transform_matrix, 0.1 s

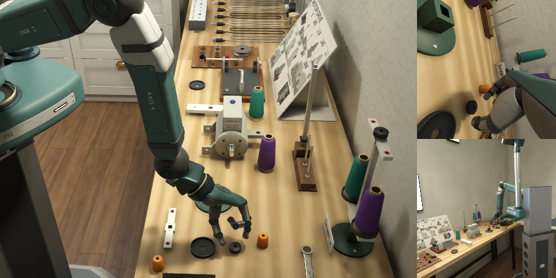R 555 209 43, 39 -26 -88, 56 83 0, 25, tips 15 19 124, 15 75 125, 6 44 74. Base. Camera 917 -400 848, -46 65 -60, 81 58 0
matrix: -0.730 0.561 0.391 0.555 0.496 0.828 -0.261 0.209 -0.470 0.003 -0.883 0.043; gripper: 0.025; thumb: 0.015 0.019 0.124; index: 0.015 0.075 0.125; middle: 0.006 0.044 0.074
base: 0.000 0.000 0.000

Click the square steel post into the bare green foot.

matrix: -0.734 0.553 0.393 0.550 0.490 0.833 -0.258 0.213 -0.470 0.003 -0.883 0.055
